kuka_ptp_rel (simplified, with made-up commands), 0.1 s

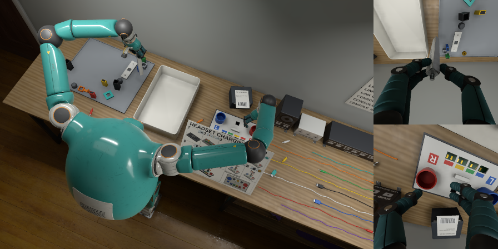R joints 90 91 -90 78 -73 73 71, 477 -530 123, -1 1 -100, -38 92 2, 54, tips 0 -35 145, 12 36 147, -12 36 146. L joints 124 64 -84 103 -77 84 150, 504 137 326, 25 -3 -97, 9 100 0, 13, tips 0 15 145, 12 -16 146, -12 -15 146. Torso joints 455. Base. Camera -275 -370 1492, 40 11 -91, 37 -93 6

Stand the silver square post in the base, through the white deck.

R: PTP_REL {A1 1.95, A2 0.08, A3 1.31, A4 3.53, A5 -1.02, A6 2.42, A7 -1.46}
R: GRIP(59.9)
R: SET_thumb({thumb_x 0.0, thumb_y -1.1, thumb_z 1.0})
L: GRIP(0.1)
